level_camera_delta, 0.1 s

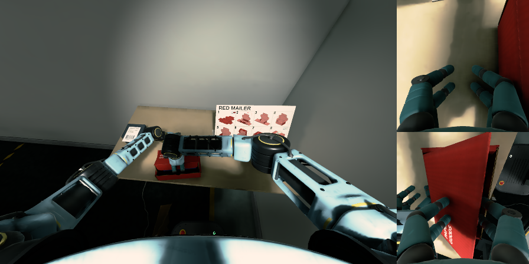R -97 611 292, -2 98 20, 12 20 -97, 50, tips 19 -31 130, 19 35 131, -19 34 131, -19 -31 130. L -119 701 457, 47 84 28, 11 26 -96, 30, tips 19 23 131, 19 -23 131, -19 -23 131, -19 23 131. Base. Head 0 52. Camera 732, 0 79 61, 100 0 0

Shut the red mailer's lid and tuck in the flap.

R501520497499500500481t500503500i500492499m500491499r500506500 L500501501500500500499t500499500i500500500m500500500r500500500 B500500500
